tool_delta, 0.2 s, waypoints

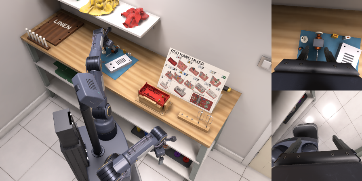R 89 1416 653, 0 100 0, 29 0 -96, 110. L -226 1413 1546, 27 90 35, 79 0 -62, 53. Base. Camera 1484, -2 79 62, 100 2 0

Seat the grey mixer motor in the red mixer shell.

L502503505499494501500 B500500500
